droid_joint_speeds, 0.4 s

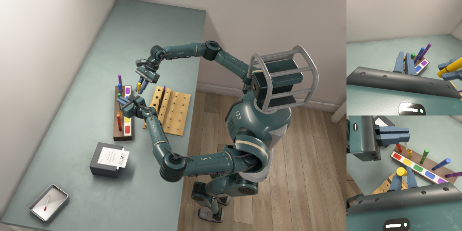R joints 98 18 -85 64 -70 64 -25, 613 19 207, 23 60 -77, 93 -36 0, 15. L joints 106 39 -112 97 23 -32 -92, 668 110 204, 89 -34 -29, -36 -93 0, 6. Torso joints 440. Base. Camera 200 842 1219, 16 -59 -80, -93 -35 7

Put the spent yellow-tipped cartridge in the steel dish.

[0.00, -0.01, 0.00, -0.01, 0.00, 0.00, 0.00, 1.00, 0.00, 0.00, 0.00, 0.00, 0.00, 0.00, 0.00, 0.94, 0.000, -0.042, 0.164, -0.253]
